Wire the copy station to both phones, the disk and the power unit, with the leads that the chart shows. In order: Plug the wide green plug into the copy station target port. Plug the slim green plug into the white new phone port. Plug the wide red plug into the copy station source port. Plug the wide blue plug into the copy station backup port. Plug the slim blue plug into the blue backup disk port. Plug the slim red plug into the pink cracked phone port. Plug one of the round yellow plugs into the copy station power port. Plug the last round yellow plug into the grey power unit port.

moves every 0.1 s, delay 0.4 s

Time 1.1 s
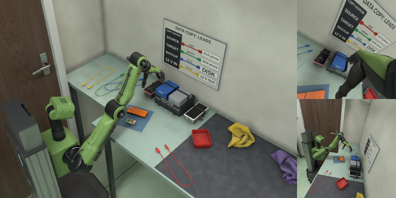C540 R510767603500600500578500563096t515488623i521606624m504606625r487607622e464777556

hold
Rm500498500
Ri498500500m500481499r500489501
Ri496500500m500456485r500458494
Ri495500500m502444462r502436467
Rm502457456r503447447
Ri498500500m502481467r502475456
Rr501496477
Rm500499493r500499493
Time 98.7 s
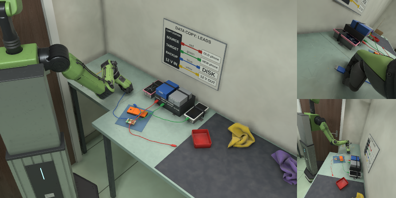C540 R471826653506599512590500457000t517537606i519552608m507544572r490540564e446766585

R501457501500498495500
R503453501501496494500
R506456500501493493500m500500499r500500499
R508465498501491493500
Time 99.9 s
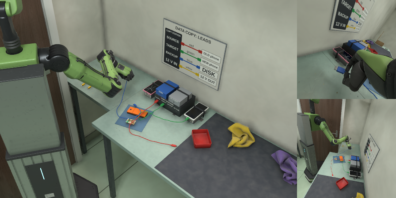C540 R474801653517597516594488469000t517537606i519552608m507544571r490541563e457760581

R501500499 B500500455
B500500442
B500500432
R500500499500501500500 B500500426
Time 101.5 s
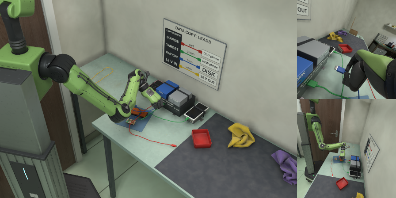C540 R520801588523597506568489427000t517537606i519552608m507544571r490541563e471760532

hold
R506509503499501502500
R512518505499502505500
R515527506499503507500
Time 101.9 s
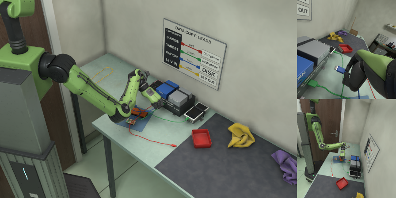C540 R520801588523597506569489428000t517537606i519552608m507544571r490541563e471760532

R514530505499502507500
R510529502500501505500
R506525500500501504500
R502515499
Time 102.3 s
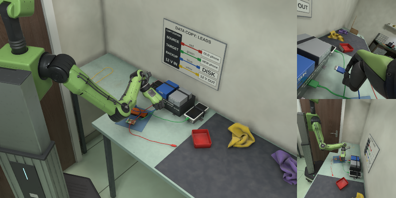C540 R523806590519598505568491427000t517537606i519552608m507544571r490541563e470761538

hold
hold
hold
hold
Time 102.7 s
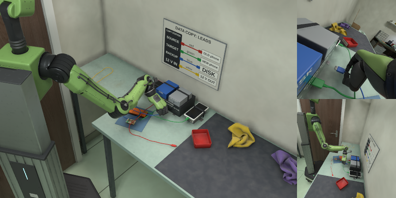C540 R526817590511599504566495425000t517537606i519552608m507544571r490541563e468762543

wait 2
R501500501501499499500
R502500502502499499500
R503501503502499499500
R504501504503499499500
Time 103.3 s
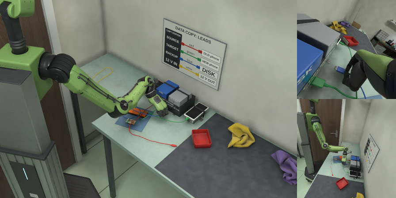C540 R526818590511599504567496426000t517537606i519552608m507544571r490541563e468762543

R504501505503499499500
R504501504503500499500
R503501504503499499500
R503500504
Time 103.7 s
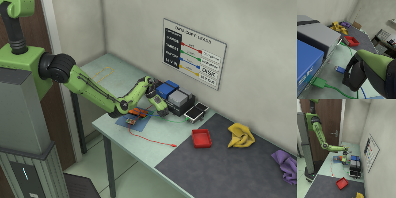C540 R527818591512599506568496426000t517537606i519552608m507544571r490541563e468762542

R504500504
R504500505501500500500
R504500505
R504499505501500501500
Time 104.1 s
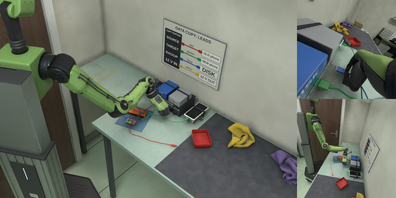C540 R529818593514599510568498427000t517537606i519552608m507544571r490541563e468762543

R504500504
R503500504
R503500504
R502499503501500500500
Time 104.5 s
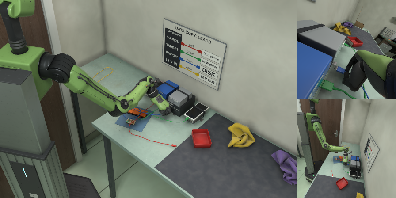C540 R531818595513598511568499427000t517537606i519552608m507544571r490541563e469761545

R502499502
R502499501500500500500t502505498i501495498
R502500501
Rt502506497i501494497m500500499r500500499
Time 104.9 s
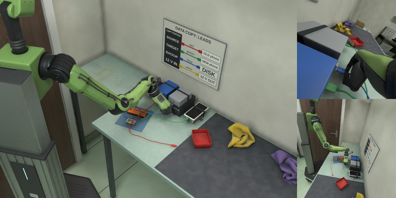C540 R532819597512599512568501427000t517537606i519552608m507544571r490541563e469761547

Rt502508496i501493496
hold
Rt502509495i502492495m500500499r500500499
hold
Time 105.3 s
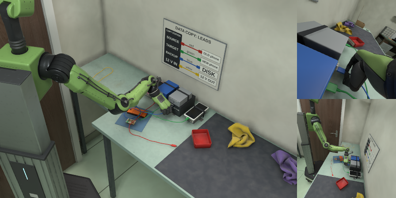C540 R532819597512599512568501427000t516537607i519551608m507544571r490541563e469761547

Rt502510495i502491494m500500498
hold
Rt502511494i502490493r500501499
R502499502
R503499503t502513493i502489492
R504499504501500500500
R505499506t503514492i502487491m500500499r500500499
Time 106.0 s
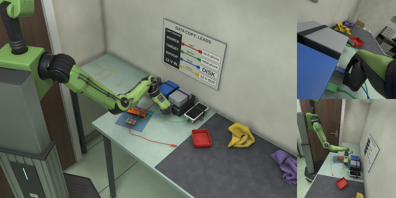C540 R532819597512599512568501427000t516537607i519551608m507544568r490541561e469761547

R507499508
R508498510501499501500t504515491i503486490m500500498
R510498511502499500500
R502502502500500500500
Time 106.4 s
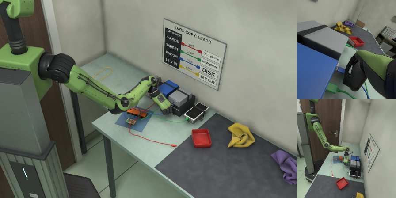C540 R532819597512599512568501427000t516538607i520551608m507544568r490542560e469760548

R502502501t504516490i503485489r500500499
hold
Rt504517489i504484488m500501499r500501498
R501498501
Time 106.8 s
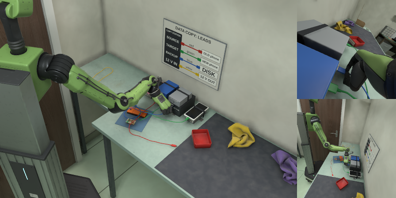C540 R532819597511599513568502427000t516538606i519551608m507544566r490542559e469760549

Rt504518489i504483487
R502500501
R499499498499500500500t504519488i504482486m500500499
R495499494499500499500
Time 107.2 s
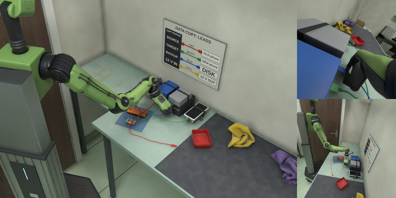C540 R532820597511599512568501427000t516538606i519551608m507544565r490542558e469760549

R493500492499500499500r500500499
R494500493499500499500t504515491i503485490m500500498
R494499493499500499500t503511494i502489493r500501498
R494500493499500499500t503510494i502490493
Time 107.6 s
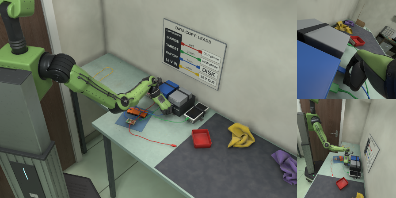C540 R532820597511599511568501427000t516538606i519551608m507545565r490543557e469761547

R493500493499500499500
R494500494
R496500496499500500500
hold
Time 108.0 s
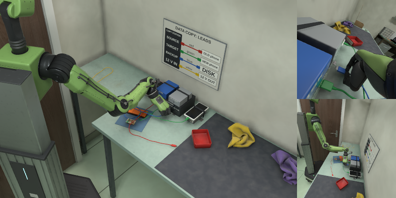C540 R529820593513599510568498427000t516538606i519551608m507545563r490543556e468762543

R499500500
hold
hold
hold
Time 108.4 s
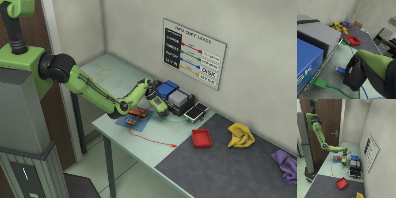C540 R528820591514599509568497427000t516538606i519551608m507545562r490544555e468762541

R500499501
R502499503499502502500
R503498504498503504500
R504497506497504505500
R503497506497504505500
R503497505498503505500
